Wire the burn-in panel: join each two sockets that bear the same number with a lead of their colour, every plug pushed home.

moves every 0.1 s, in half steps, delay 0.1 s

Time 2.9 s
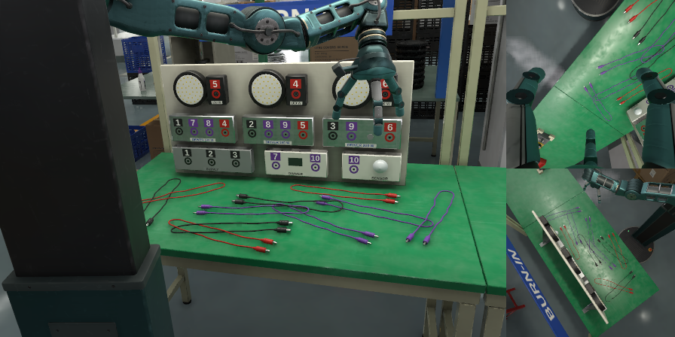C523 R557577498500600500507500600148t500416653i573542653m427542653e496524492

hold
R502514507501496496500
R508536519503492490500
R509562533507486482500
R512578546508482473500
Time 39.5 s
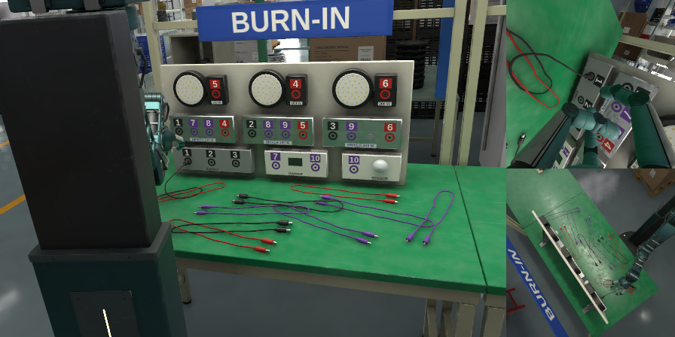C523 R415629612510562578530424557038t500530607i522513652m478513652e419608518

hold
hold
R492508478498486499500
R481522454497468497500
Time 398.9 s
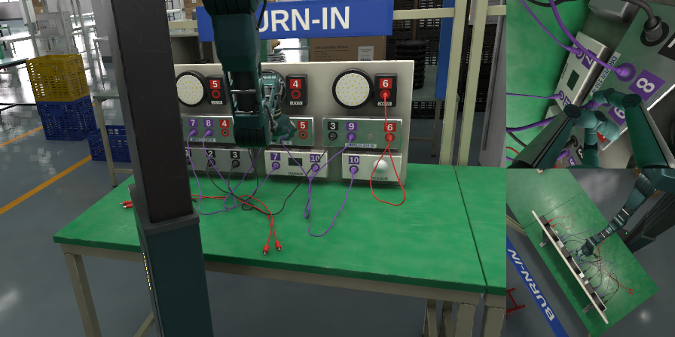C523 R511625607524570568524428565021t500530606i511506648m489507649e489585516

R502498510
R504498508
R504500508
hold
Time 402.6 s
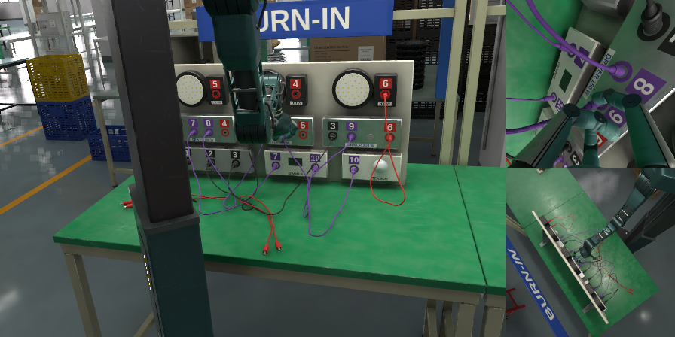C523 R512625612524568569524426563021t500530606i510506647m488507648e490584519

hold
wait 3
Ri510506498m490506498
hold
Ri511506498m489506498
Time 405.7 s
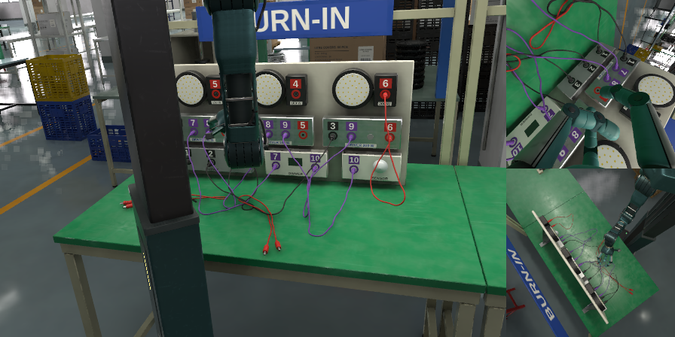C523 R459609587459557572486419556038t500530606i522513652m478513652e483589495

R397486494504448511500
R394486495503448512500
R396486496501448511500
R396488499499448507500
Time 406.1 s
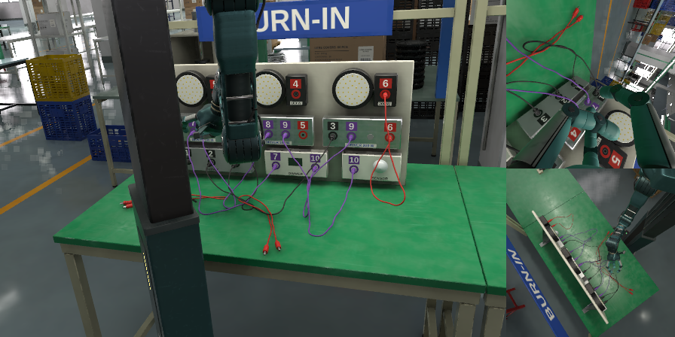C523 R436606585431550552473415546038t500530606i522513652m478513652e481588504

R394486507500450500500
R392484513499452494500
R394484520502454488500
R395484526504456483500
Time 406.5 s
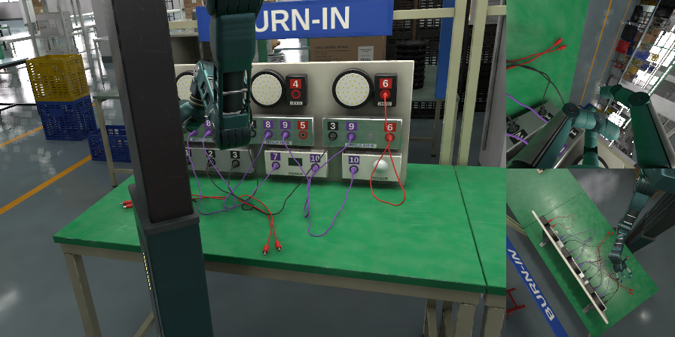C523 R413603587419553524456417533038t500530606i522513652m478513652e472582521

R394484530508458478500
R394484530510460478500
R401484528512462479500
R412484524512464482500
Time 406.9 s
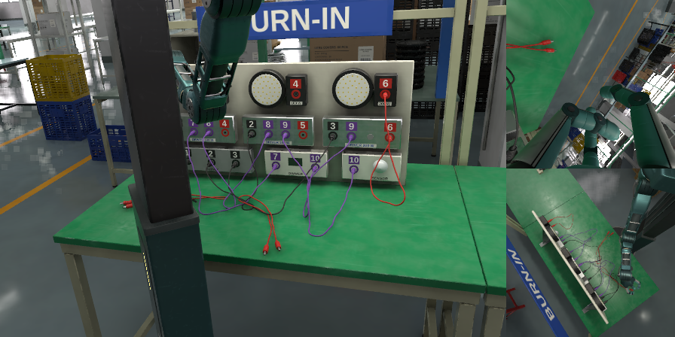C523 R393601592423563506438423514038t500530606i522513652m478513652e460572534

R427488521510470485500
R445492515509478489500
R471496507505488494500
hold
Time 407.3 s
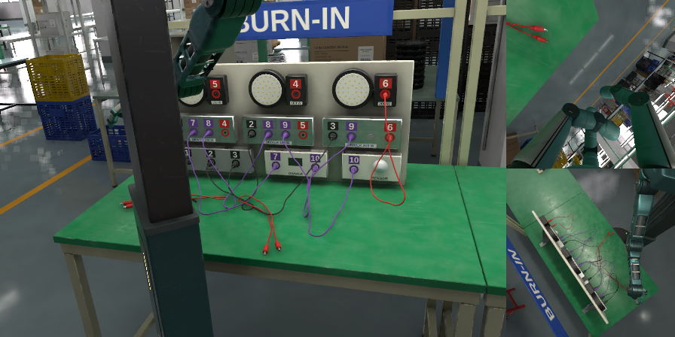C523 R379599595429570495430429496038t500530606i522513652m478513652e446557544

R502500501
hold
hold
hold
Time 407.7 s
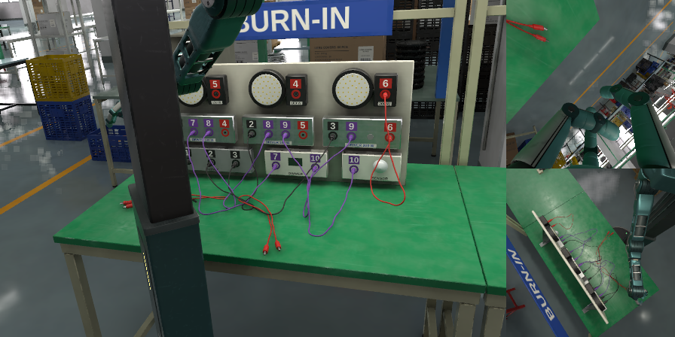C523 R378599596429571495429429495038t500530606i522513652m478513652e444555544

R500506500
R501516498e501518498
R501528498e501532498
R501538498e500542500
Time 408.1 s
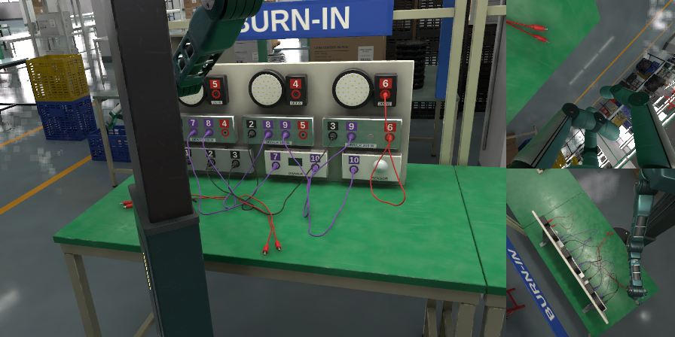C523 R378602595430571495429429495038t500530606i522513652m478513652e444559544

R500544500e500544500
R500554500e501546498
R500554500e501544498
R500544500e500542500
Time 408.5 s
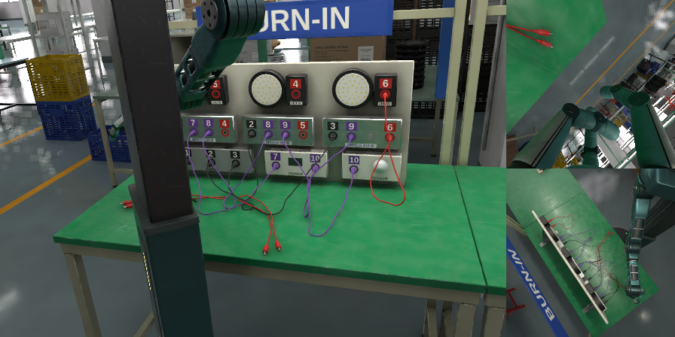C523 R378613595429571495429429495038t500530606i522513652m478513652e444568544

R500538500e500542500
R500540500e500544500
R500546500e500546500
R500546500e500546500
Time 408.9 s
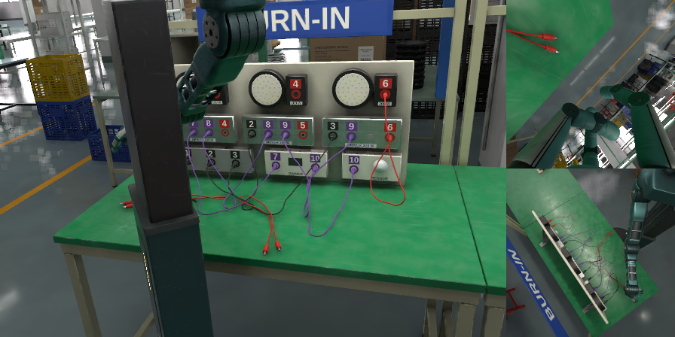C523 R378622595429571495429429495038t500530606i522513652m478513652e444577544

R500544500e500546500
R500542500e500546500
R500544500e500546500
R500546500e501546498
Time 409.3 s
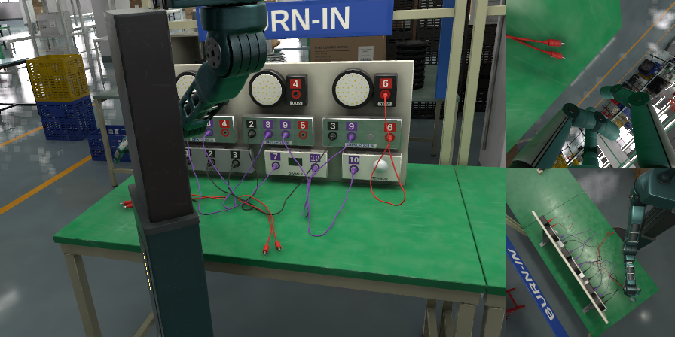C523 R378630595429571495429429495038t500530606i522513652m478513652e444585544

R500546500e501546498
R500544500e501546498
R500544500e500546500
R500542500e500546500
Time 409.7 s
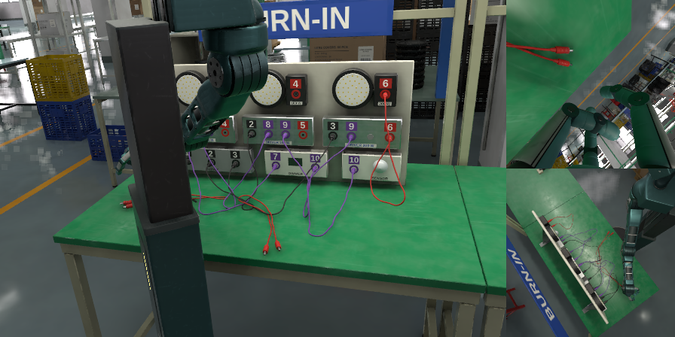C523 R378641596429571495429429495038t500530606i522513652m478513652e444597544

R501536498e500546500
R500526500e500536500
R500516500
hold
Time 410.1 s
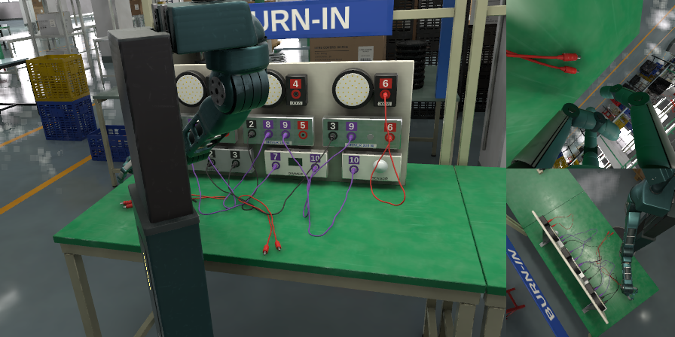C523 R378647596429571495429429495038t500530606i522513652m478513652e444604544

hold
hold
hold
R500518500
R500534500
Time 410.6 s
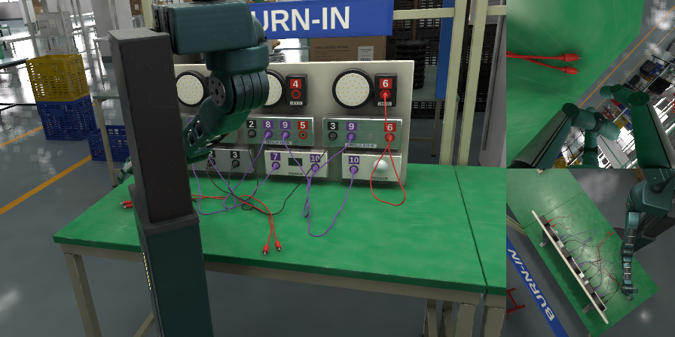C523 R378648596429571495429429495038t500530606i522513652m478513652e444604544

R501538498
R501532498
R500524500
R500514500
